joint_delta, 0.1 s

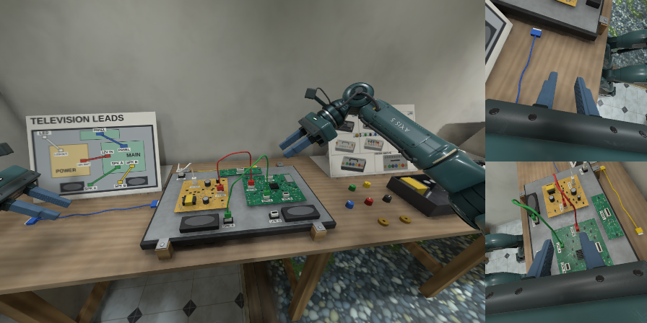R joints 81 50 -55 83 -61 85 -48, 521 -190 205, 7 75 -65, 100 -9 0, 42. L joints 68 76 -56 80 -52 93 -78, 447 390 120, 6 -71 -70, -100 -8 0, 28. Torso joints 259. Base. Camera 118 -12 411, 86 -11 -51, -13 -99 0

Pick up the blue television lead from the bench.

R500499500499500501500500 L500499500499500501500500 B550495502
